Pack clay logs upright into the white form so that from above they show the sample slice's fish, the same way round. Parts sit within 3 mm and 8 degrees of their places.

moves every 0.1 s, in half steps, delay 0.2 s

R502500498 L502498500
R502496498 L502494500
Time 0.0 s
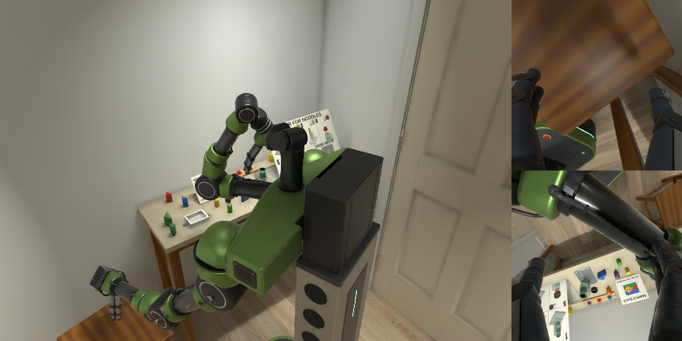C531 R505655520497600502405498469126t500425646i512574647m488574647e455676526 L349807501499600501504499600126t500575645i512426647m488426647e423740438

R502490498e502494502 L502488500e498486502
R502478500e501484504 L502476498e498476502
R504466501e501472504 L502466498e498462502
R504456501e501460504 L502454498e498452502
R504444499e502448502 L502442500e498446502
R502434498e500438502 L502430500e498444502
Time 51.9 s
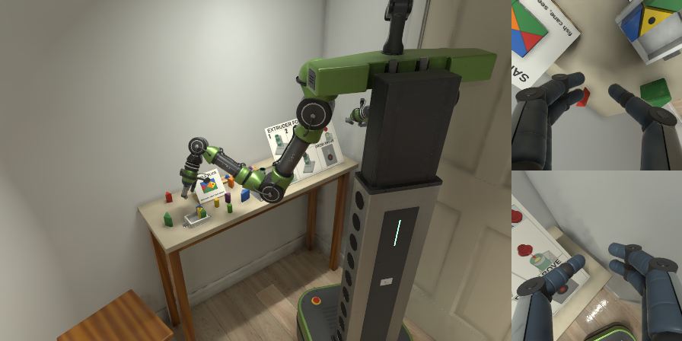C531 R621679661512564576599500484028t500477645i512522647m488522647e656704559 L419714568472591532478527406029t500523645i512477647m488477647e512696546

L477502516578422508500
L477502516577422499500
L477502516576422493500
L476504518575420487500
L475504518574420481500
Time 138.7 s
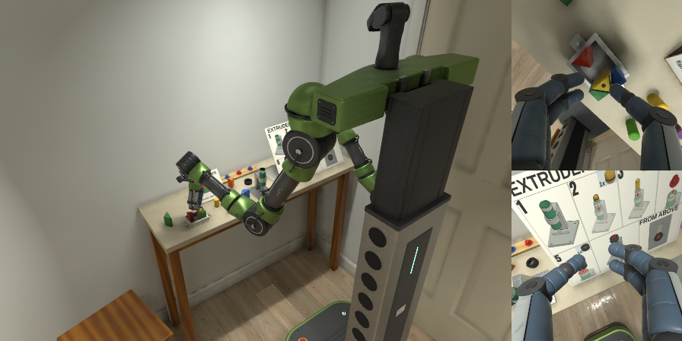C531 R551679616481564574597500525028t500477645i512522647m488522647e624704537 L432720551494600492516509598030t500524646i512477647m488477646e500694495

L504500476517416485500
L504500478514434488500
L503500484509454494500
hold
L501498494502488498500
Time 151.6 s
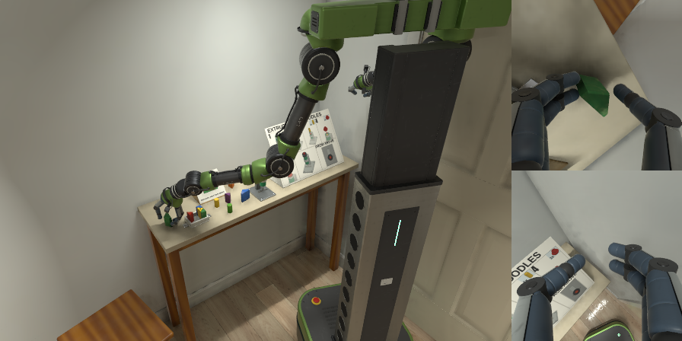C531 R620640661512564576599500485028t500477645i512522647m488522647e655665560 L400730543467594505407466513036t500527646i512474647m488473647e518660535

Lt500494498i500504499m500504499
Li500505499m500505499
Lm500505499
Li500504499m500505499
hold
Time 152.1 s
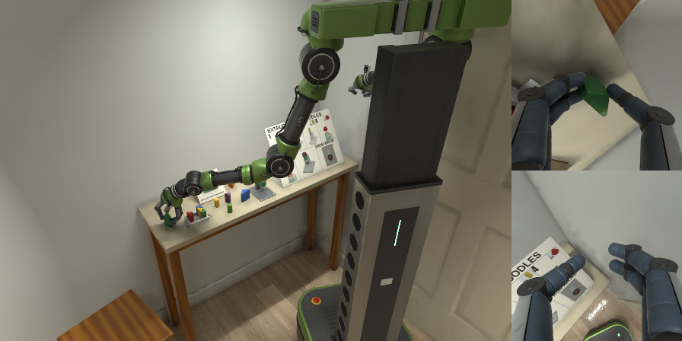C531 R620640661512564576599500485028t500477645i512522647m488522647e655665559 L400730543467594505407466513025t500521645i512479647m488478647e518660535

Li500504499
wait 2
L502488498500502502500
L506478499500504500500
L511470498500514500500
L518466499500526498500
L527462499500544498500
L533456500502562498500
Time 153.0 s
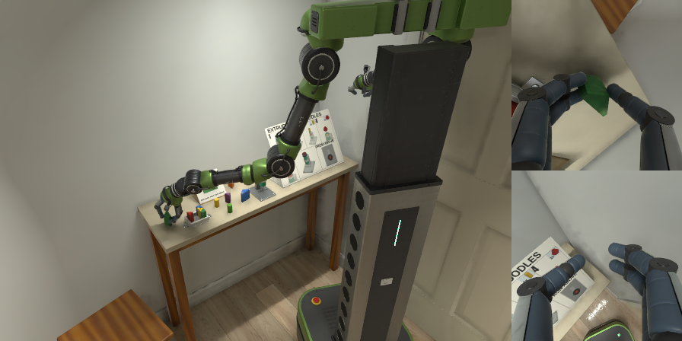C531 R620640661512564576599500485028t500477645i512522647m488522647e655665559 L400728543467594506407466515025t500521645i512479647m488478647e519660535

L538452501503580496500
L540450501503594496500
L544452502503602496500
L546458502503606496500
L552466503501608496500
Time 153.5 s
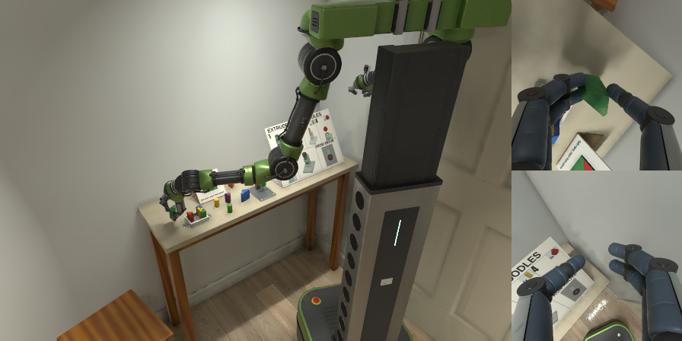C531 R620640661512564576599500485028t500477645i512522647m488522647e655665559 L407720543475595518420469552025t500521645i512479647m488478647e520660532

L557474502501606496500
L562480503499600494500
L562488503499590494500
L559494502499572494500
L549498500499554496500
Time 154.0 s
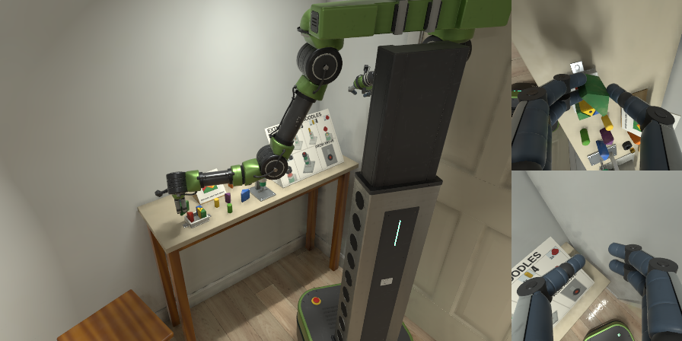C531 R620640661512564576599500485028t500477645i512522647m488522647e655665560 L417714545494595529473470592025t500521645i512479647m488478647e509656528

L533500500499532496500
L518498499
hold
L504498499
hold
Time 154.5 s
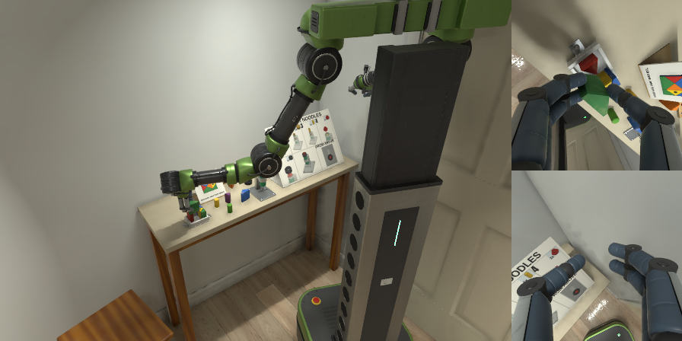C531 R620640661512564576599500485028t500477645i512522647m488522647e655665559 L425714545507596529506471596025t500521645i512479647m488478647e505654527

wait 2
L504502499498502500500
L504508499
L504514499498504498500
L504518501
L502528500
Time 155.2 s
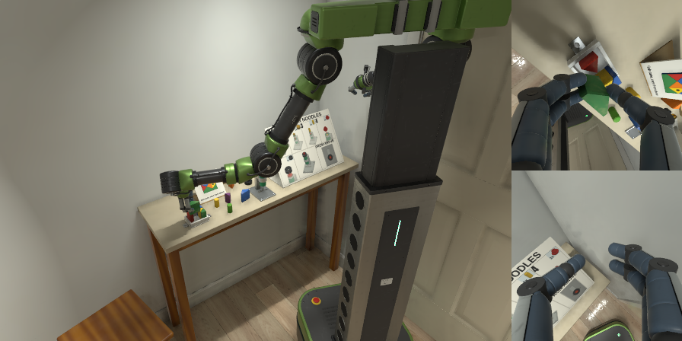C531 R620640661512564576599500485028t500477645i512522647m488522647e655665559 L426715545508596528507472596025t500521645i512479647m488478647e504653527

L504536503
L504544503
L504546501
L502542498
L503536496
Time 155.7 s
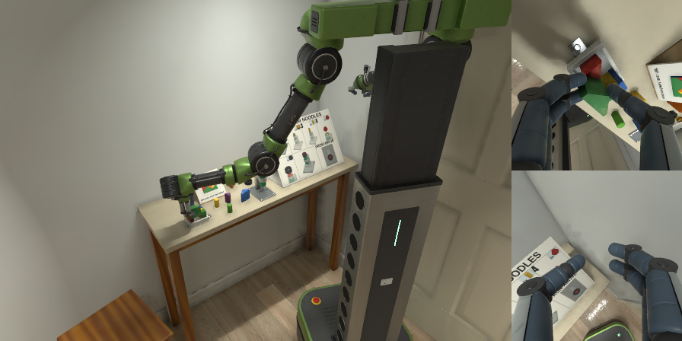C531 R620640661512564576599500485028t500477645i512522647m488522647e655665559 L426721546509596527508472596025t500521645i512479647m488478647e502652527

L501526496
L502520498
hold
hold
hold
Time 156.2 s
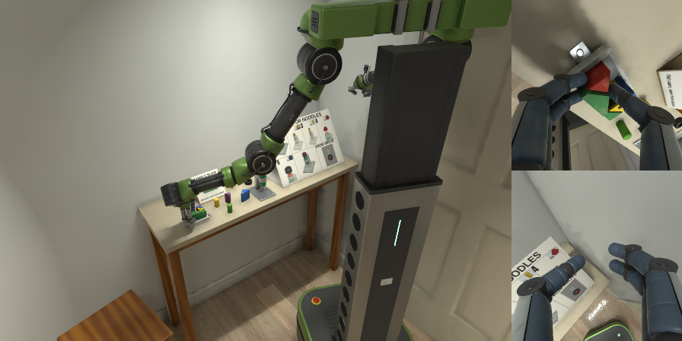C531 R620640661512564576599500485028t500477645i512522647m488522647e655665559 L426728546509596527508472596024t500521645i512480647m488478647e500651527

hold
Lt500498500i500503499
L502500498t500499500i500501500m500501500
Lt500501500i500499500m500499500
Lt500502500i500497500m500497500
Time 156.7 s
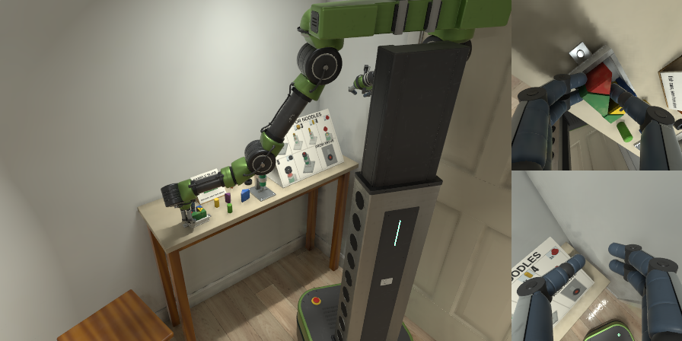C531 R620640661512564576599500485028t500477645i512522647m488522647e655665559 L426729546509596527508472596025t500521645i512480646m488479647e500651527

Lt500503500i500496500m500496500
Lt500503500i500496500m500496500
Lm500498500
Li500496501
hold
Li500496501
hold
L502492498i500495501
L502482498
L502464498
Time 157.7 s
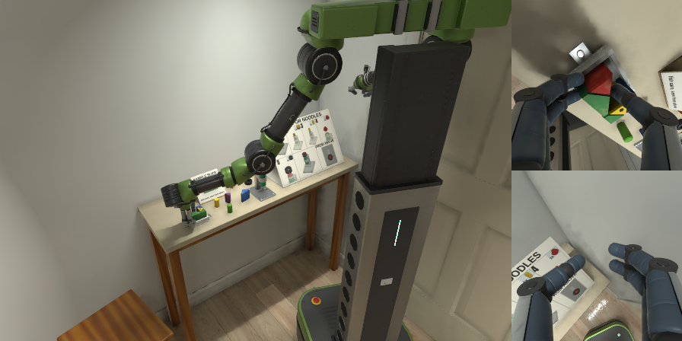C531 R620640661512564576599500485028t500477645i512522647m488522647e655665559 L426729546509596527508472596033t500525646i512477646m488475647e499651527

L502450498i500500499
L502450498t500501500i500502500
L502458500i500502500
L502472500
hold
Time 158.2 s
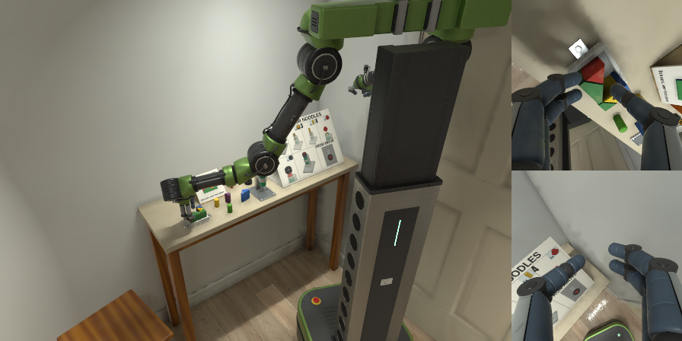C531 R620640661512564576599500485028t500477645i512522647m488522647e655665559 L426722546509596527508472596034t500526646i512474647m488475647e502652527

L502492498500500500500
L502496498
hold
hold
L513488506498500502500t500505500i500496500m500496500
L525480519
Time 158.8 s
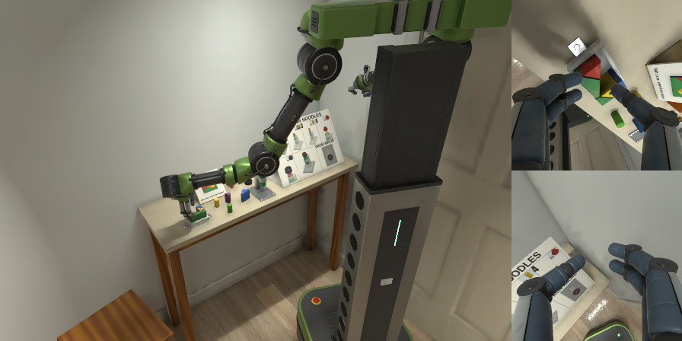C531 R620640661512564576599500485028t500477645i512522647m488522647e655665559 L426719546509596527508472596034t500526646i512474647m488475647e503653527

L550476539493498503500
L575478560491496503500t500501500
L600484581485494503500
L616490592483492505500
L623494599481492505500
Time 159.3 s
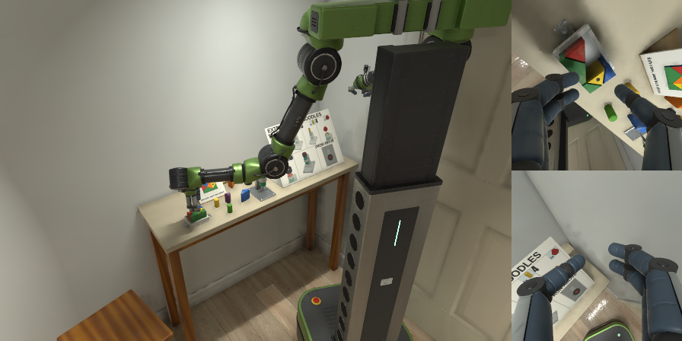C531 R620640661512564576599500485028t500477645i512522647m488522647e655665559 L434716552507597523507476597043t500531646i512471647m488471647e512657530

L627496600479492506500
L626496601479492506500
L627498600479492504500
L619498594483494505500
L609498586485494503500
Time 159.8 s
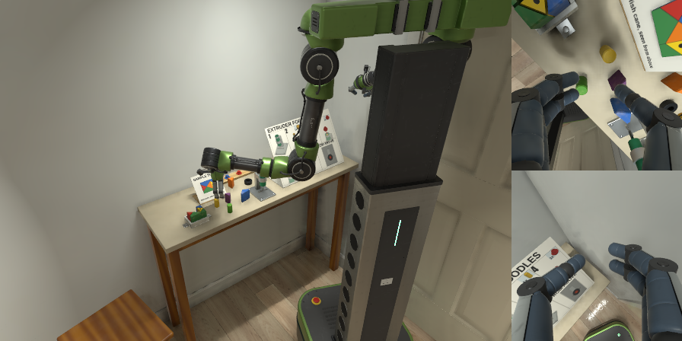C531 R620640661512564576599500485028t500477645i512522647m488522647e655665560 L457716572503600509503491600043t500531646i512471647m488471647e538664536

L587498568
L566498550494498501500
L540498529
L520498514500500500500
hold
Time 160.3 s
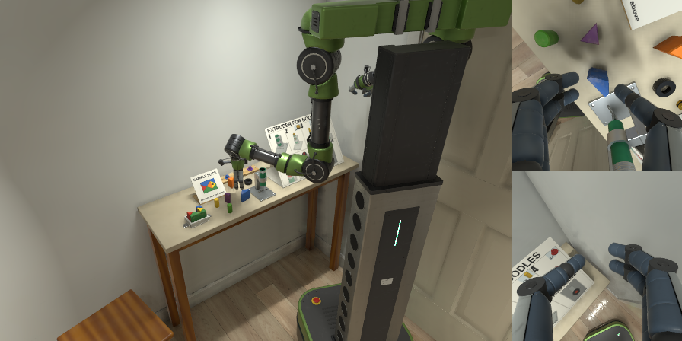C531 R621640661512564576599500485028t500477645i512522647m488522647e655665559 L476716587500600499499501600043t500531646i512471647m488471647e553665533

hold
hold
L502506500
L502516498
L500530498500498500500
L500540498502498502500
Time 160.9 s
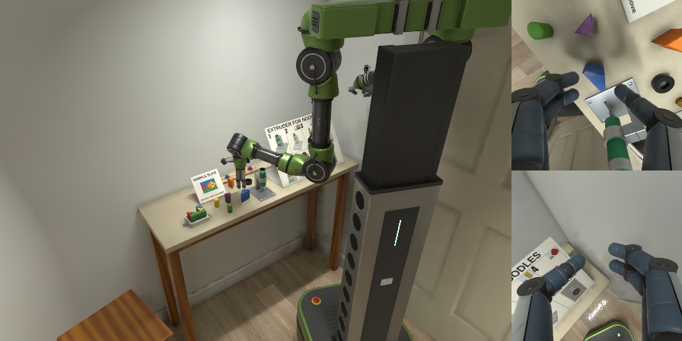C531 R621640661512564576599500485028t500477645i512522647m488522647e655665559 L477716588501600500499500600043t500531646i512471647m488471647e554665532

L500548498
L500550498
L500542498
L500530498
L500518498
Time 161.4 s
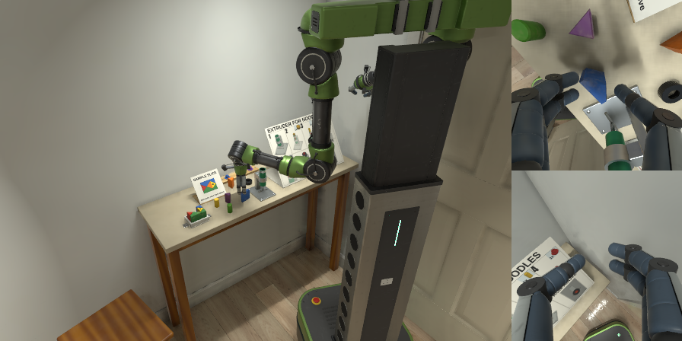C531 R621640661512564576599500485028t500477645i512522647m488522647e655665559 L477725588500600500499500600043t500531646i512471647m488471647e555665532

hold
hold
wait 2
Lt500491500i500509500m500509500
Lt500498500i500502500m500502500
Lt500494499i500505499m500505499
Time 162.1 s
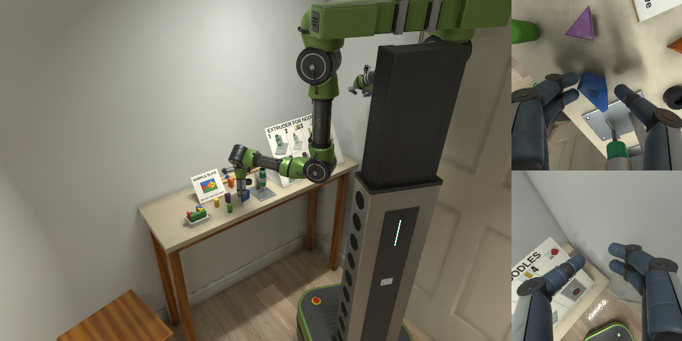C531 R620640661512564576599500485028t500477645i512522647m488522647e655665559 L477728588500600500499500600043t500531646i512471647m488471647e555665532

Lt500494500i500506500m500505500
Lt500495500i500505500m500505500
Lt500496500i500505500m500504500
Lt500499499i500501499m500500499
Lt500497499i500502499m500501499
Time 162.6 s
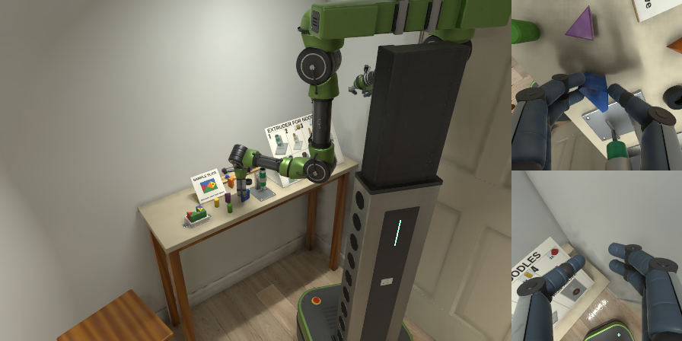C531 R620640661512564576599500485028t500477645i512522647m488522647e655665559 L477728588500600500499500600027t500522646i512478647m488478647e555665532

hold
Lt500496499i500503499m500503500
hold
Lt500496499
Lm500503499
hold
Li500503499
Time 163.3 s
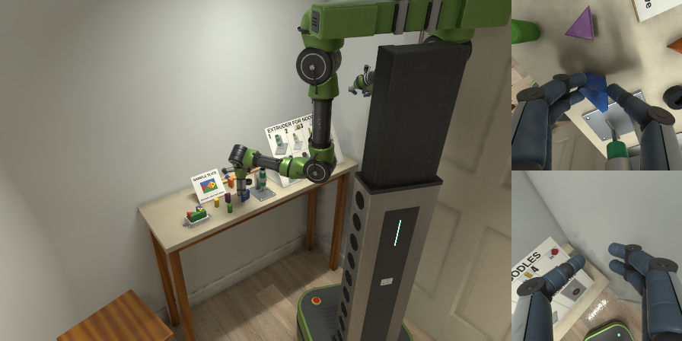C531 R620640661512564576599500485028t500477645i512522647m488522647e655665559 L477728588500600500499500600025t500521645i512479646m488479647e555665532

L500492498
L500482498
L493470493499508506500
L484458485495526515500
L474448477492550525500t500496499m500504499
L464442471486572534500
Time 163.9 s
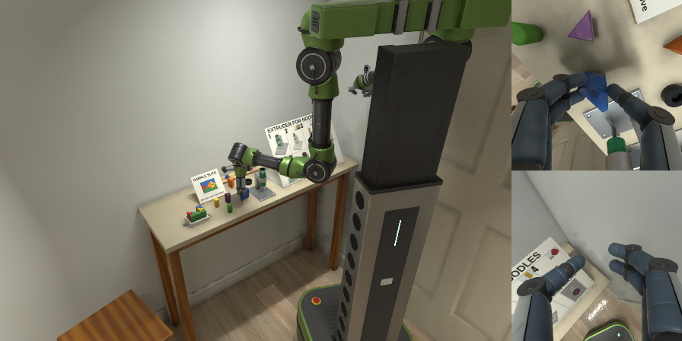C531 R620640661512564576599500485028t500477645i512522647m488522647e655665559 L476725587498600500501500600025t500521645i512479646m488479646e555665532

L459442466483586538500
L457446466479594539500t500495499i500504500
L457452466477596539500
L459458466473598536500
L459464466472598534500
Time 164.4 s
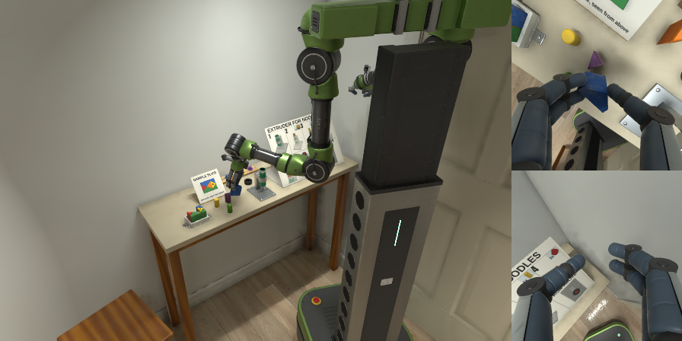C531 R620640661512564576599500485028t500477645i512522647m488522647e655665559 L468715582473596497548516586024t500521645i512479646m488479646e554665533

L457470466470600531500
L457476466467600529500
L457482466465598526500
L459488466461598524500
L459492466459598523500
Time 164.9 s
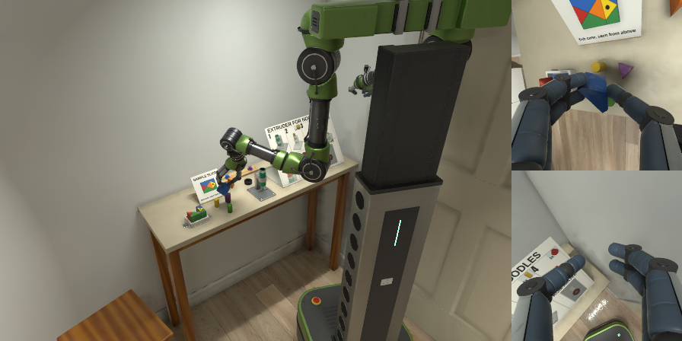C531 R620640661512564576599500485028t500477645i512522647m488522647e655665559 L459708575452588505584544533024t500520645i512480647m488479646e550665534

L461494467458598519500
L461498467457598515500
L459500468454596506500
L457500468452596498500
L453502467449596489500
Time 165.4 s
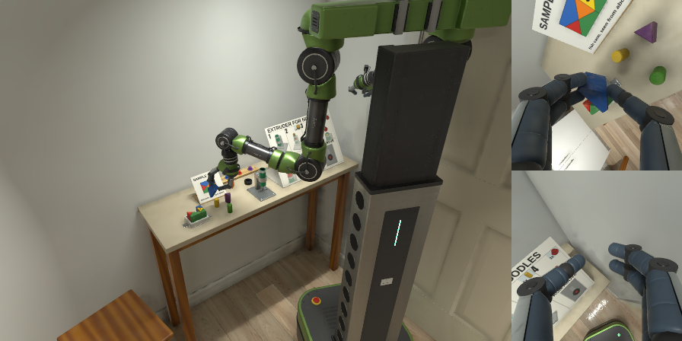C531 R620640661512564576599500485028t500477645i512522647m488522647e655665559 L450707569447583517575555463024t500520645i512480647m488479646e547665536

L449502465451594481500
L444506462452594475500
L439508457453592469500
L437510454457590466500
L435512454462584465500
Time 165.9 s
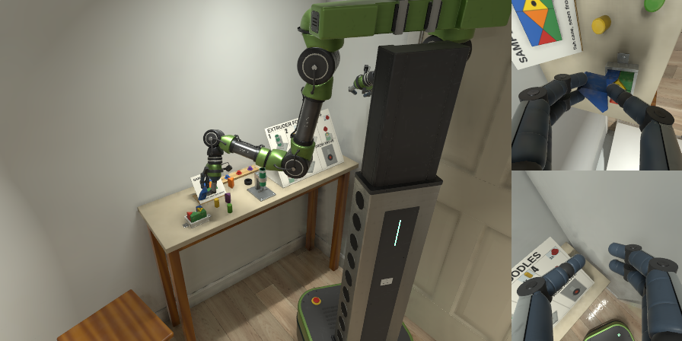C531 R620640661512564576599500485028t500477645i512522647m488522647e655665559 L440708563468593517535528411024t500520645i512480647m488479646e534664540

L439512457467574466500
L448510462475558469500
L462506473481538478500
L480502484490520488500
hold
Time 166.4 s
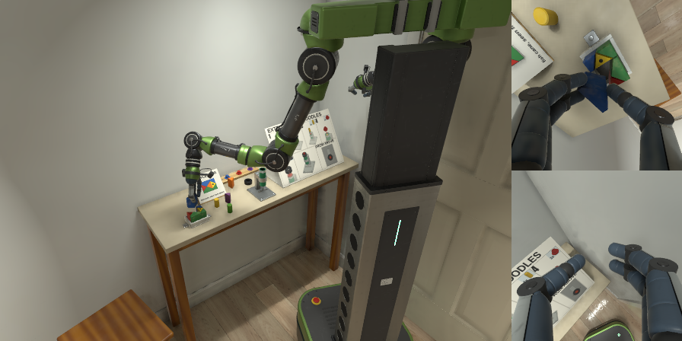C531 R620640661512564576599500485028t500477645i512522647m488522647e655665559 L428711554496600503488503401024t500520645i512480647m488479646e517659544

L501498496
hold
hold
hold
L501502496502502500500
L501508496504504501500
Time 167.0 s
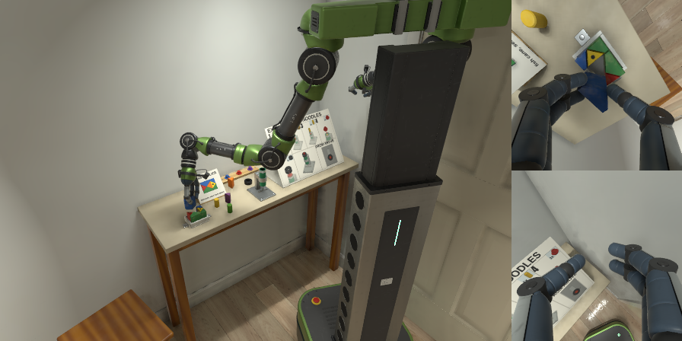C531 R620640661512564576599500485028t500477645i512522647m488522647e656665559 L427712553500600500482500402024t500520645i512480647m488479646e513657545

L501514496
L503518496
L505526497502502502500
L505534497
L504536499
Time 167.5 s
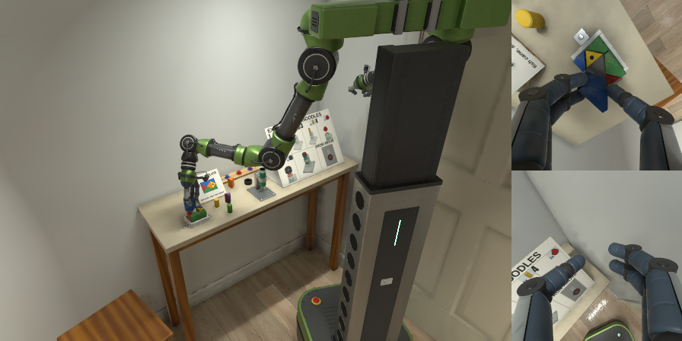C531 R620640661512564576599500485028t500477645i512522647m488522647e655665559 L426714553500600502481502402024t500520645i512480647m488479646e513657545

L504532499
L504526499
L502518498
L502510498
hold
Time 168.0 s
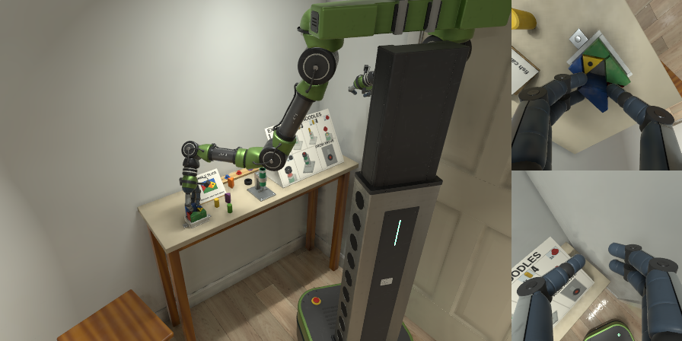C531 R620640661512564576599500485028t500477645i512522647m488522647e655665559 L427721552499600502480502402024t500520645i512480647m488479646e514658545

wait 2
L502498498t500498499i500502499m500502499
Lt500501500i500501500m500501500
Lt500502500i500498500m500498500
Lt500503500i500497500m500497500
Lt500503500i500496500m500496500
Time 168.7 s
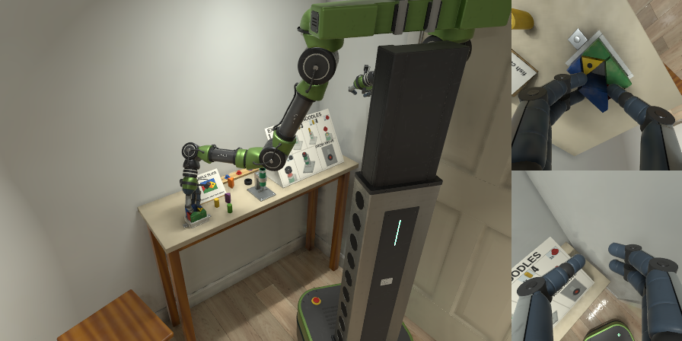C531 R620640661512564576599500485028t500477645i512522647m488522647e655665559 L427722552499600502480502402025t500522645i512480647m488478646e514658545

Lt500503500i500496500
Lm500499500
hold
hold
hold
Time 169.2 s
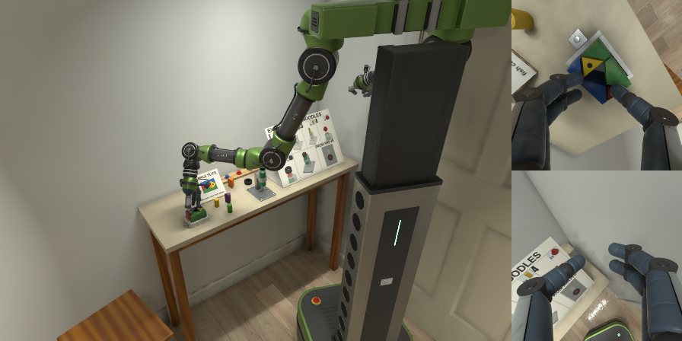C531 R620640661512564576599500485028t500477645i512522647m488522647e655665559 L427722552499600502480502402034t500526645i512475647m488475647e514658545

L502496498
L502492498
L502484498
L502474498
L502472498
L502474498
L502480498
hold
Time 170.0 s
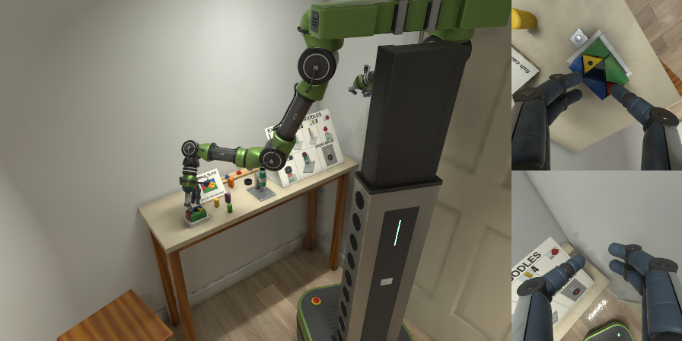C531 R620640661512564576599500485028t500477645i512522647m488522647e655665559 L427719552499600502480502402034t500526645i512475647m488475647e514658545

hold
hold
hold
R502494498 L502492500
R502482498e500482502 L502480500e498480502
R502462498e500464502 L502462500e498462502
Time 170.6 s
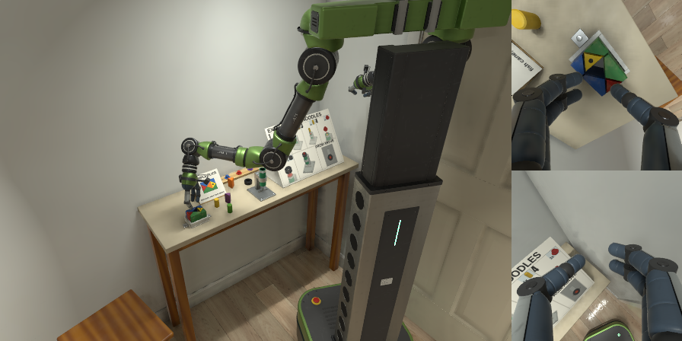C531 R620640661512564576599500485028t500477645i512522647m488522647e655665559 L427717552499600502480502402034t500526645i512475647m488475647e514658545

R502444498e499448504 L502444498e498446502
R503434496e497442506 L502434498e498442500
R503434496e497442508 L503432496e498442500
R505442497e500444500 L502440498e498442502
R504460499e503452492 L502458498e498450502
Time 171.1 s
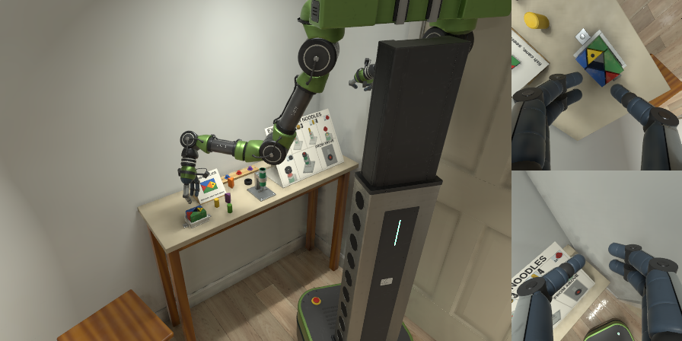C531 R620632661512564576599500485028t500477645i512522647m488522647e655658560 L427708553499600502480502402034t500526645i512475647m488475647e514651545

hold
R502492498
L502496498500500500500
hold
hold
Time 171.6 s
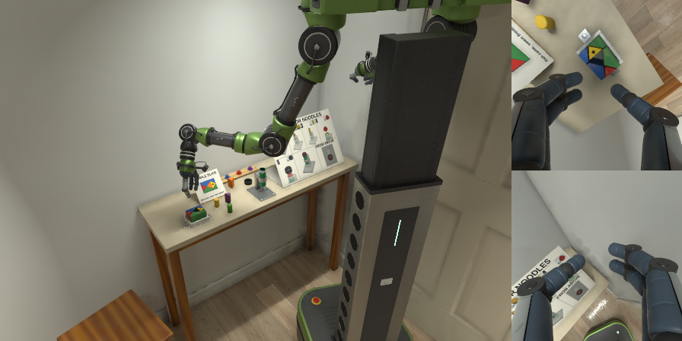C531 R620626661512564576599500485028t500477645i512522647m488522647e655650559 L427702553499600502480502402034t500526645i512475647m488475647e514643545

L512496514t500502500i500499500m500499500
L524494535500502500500
L543494568500504500500t500501500
L560496596500506500500
L574502621498506500500
L582508634498508498500
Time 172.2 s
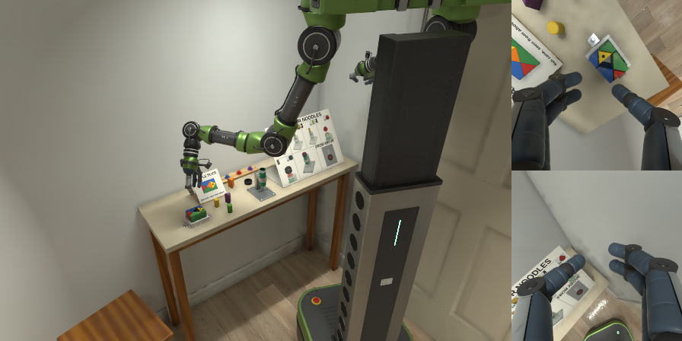C531 R620625661512564576599500485028t500477645i512522647m488522647e655650559 L431702559499600502479502402036t500527645i512474647m488474647e516643546

L587516641498510498500
L587524641498510498500
L587534641500510498500
L585540639500510498500
L582546632500510498500
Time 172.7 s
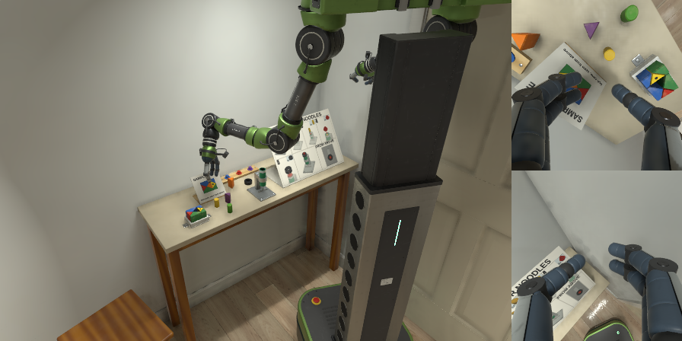C531 R620625661512564576599500485028t500477645i512522647m488522647e655650559 L446705586500600500473500404036t500527645i512474647m488474647e522644552

L576546621500508500500
L562540598500506500500
L548532571
L529520544
hold
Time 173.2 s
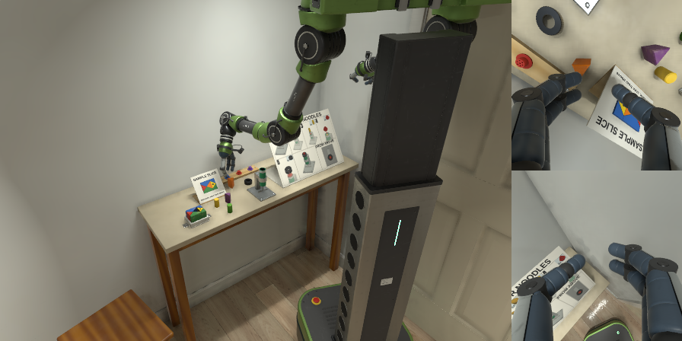C531 R620625661512564576599500485028t500477645i512522647m488522647e655650559 L461714610500600499468499405036t500527645i512474647m488474647e523642563

hold
hold
hold
L502504498
L500514498
L500528498
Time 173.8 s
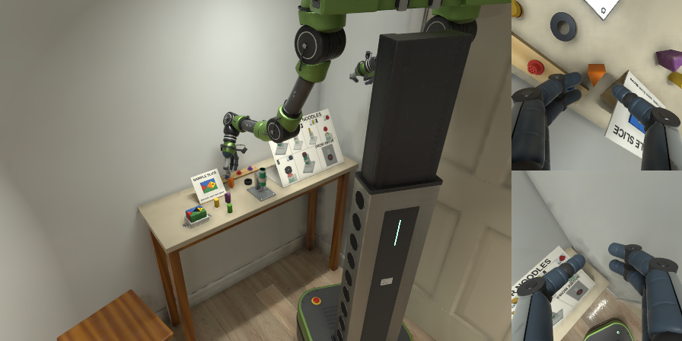C531 R620625661512564576599500485028t500477645i512522647m488522647e656650559 L463716615500600499467500405036t500527645i512474647m488474647e523640566

L501538496502502500500
L501546496
L501546496
L502540498
L502530498
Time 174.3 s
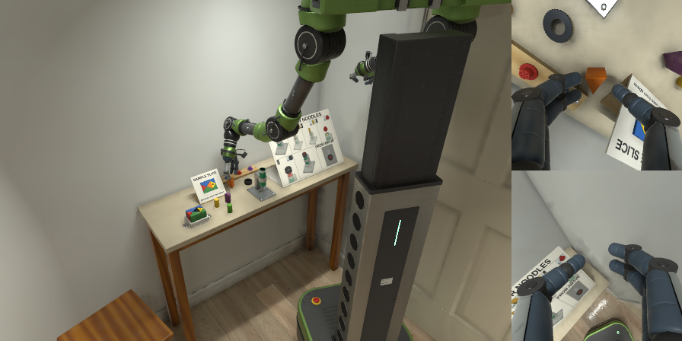C531 R620625661512564576599500485028t500477645i512522647m488522647e656650559 L463722614500600500467500406036t500527645i512474647m488474647e522640567

hold
hold
hold
hold
Lt500496500i500505500m500504500
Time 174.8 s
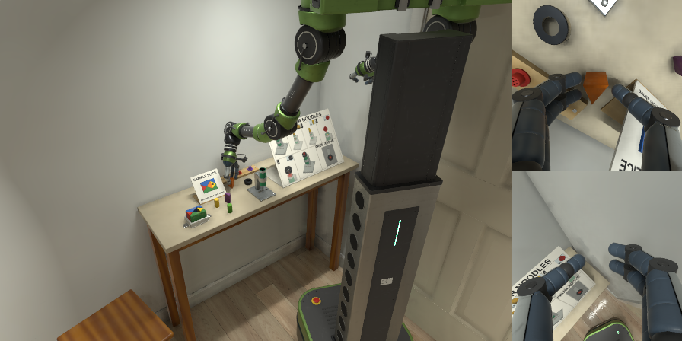C531 R620625661512564576599500485028t500477645i512522647m488522647e656650559 L463727614500600500467500406036t500527645i512474647m488474647e520639569

Lt500488500i500513500m500512500
Lt500488500m500512500
Li500504500m500508500
Lt500496499i500504499m500503499
Lt500495498i500505498m500504498
Lt500497499i500504499m500503499
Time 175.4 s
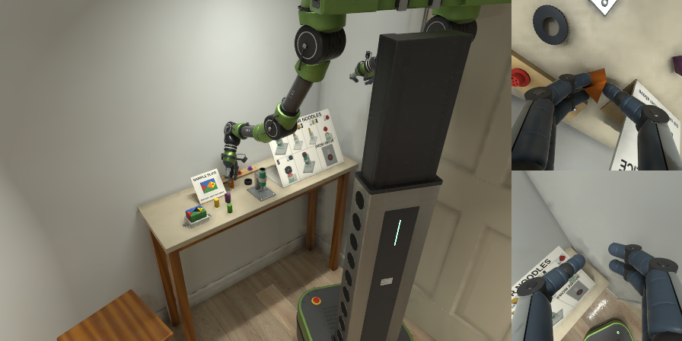C531 R620625661512564576599500485028t500477645i512522647m488522647e656650559 L463727614500600500467500406014t500516646i512484647m488484647e520639569

hold
hold
L502488498m500503499
L502472498500496500500t500497499
L502446498500480500500i500502499
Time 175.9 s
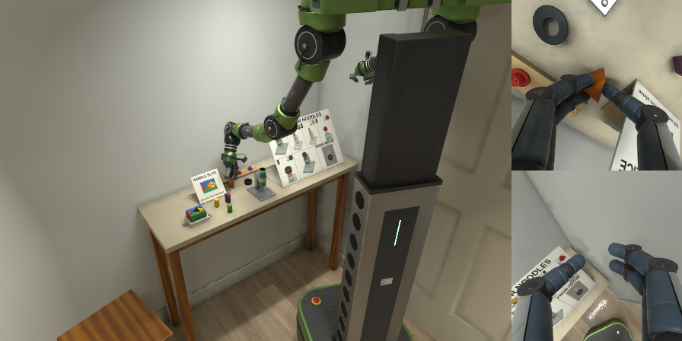C531 R620625661512564576599500485028t500477645i512522647m488522647e656650559 L463727614500600500467500406012t500515645i512487646m488485646e520639569

L501422496502462502500
L493406483515444509500
L486404463529432517500m500504499
L474422439539422523500t500496499i500503500
L468446419542414526500
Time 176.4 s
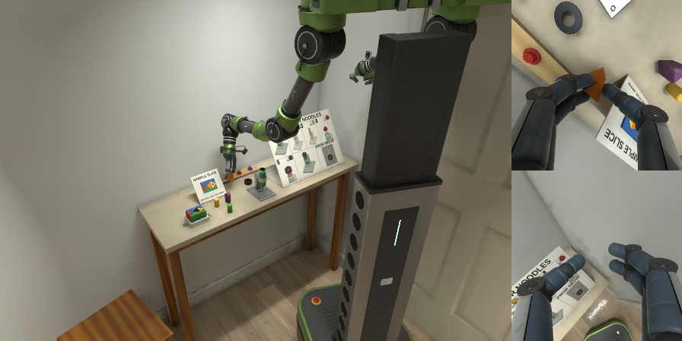C531 R620625661512564576599500485028t500477645i512522647m488522647e656650559 L462715614497600504487503401011t500514645i512487646m488485646e522640566

L461468410541406521500i500503499
L461484410538400515500m500505499
L460492414533398506500t500495499i500503499
L462496418531398499500
L461498422529396495500
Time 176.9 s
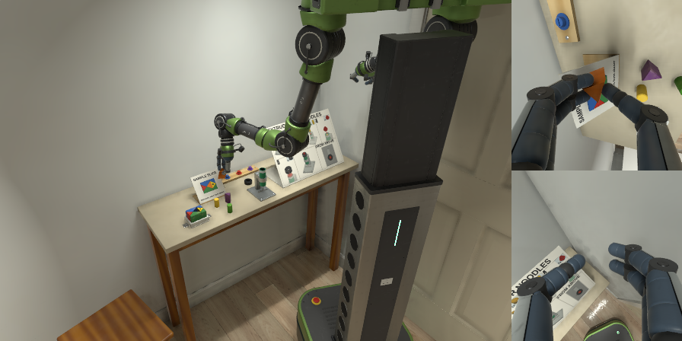C531 R620625661512564576599500485028t500477645i512522647m488522647e655650559 L455706599474594522543532416010t500514645i512488646m488486647e530647550

L463498422528396493500
L463498422524396488500
L461498422523396484500
L459498420520396479500
L456498417519396475500
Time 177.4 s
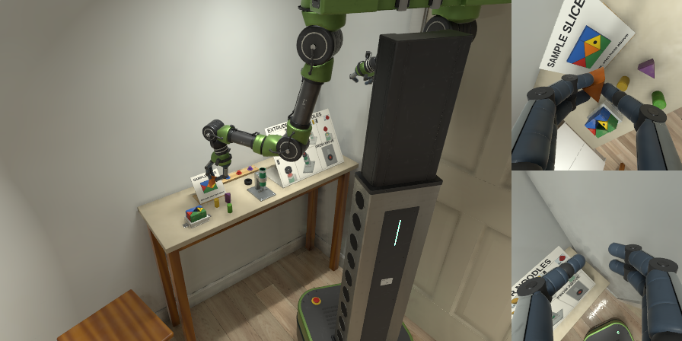C531 R620625661512564576599500485028t500477645i512522647m488522647e655650559 L447706583463592517587540471010t500514646i512488646m488486647e531648543

L453498410515398470500
L448498403512400466500
L443504397509408459500
L443512397506418456500
L454522417501440460500
